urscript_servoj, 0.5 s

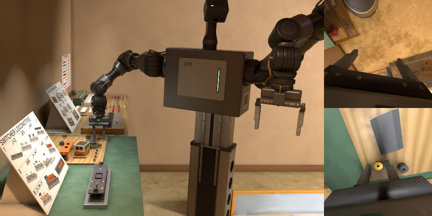R joints 88 132 -129 103 -50 -7 -155, -19 -654 26, 0 0 -100, 54 -84 0, 41. L joints -31 139 31 121 -58 29 156, 439 367 349, 0 0 -100, 0 100 0, 110. Torso joints 810. Base. Camera 1477 489 605, -88 -44 -21, -45 89 4
servoj([1.5378, 2.3057, -2.2555, 1.7906, -0.8728, -0.1196, -2.7118]) # right
rq_move(161) # right
servoj([-0.5358, 2.4322, 0.5393, 2.1049, -1.0146, 0.5064, 2.7151]) # left
rq_move(0) # left
set_torso([0.810])
set_base([0.000, 0.000, 0.0000])

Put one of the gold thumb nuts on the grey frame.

rq_move(226) # right
set_base([0.000, 0.000, 0.0004])
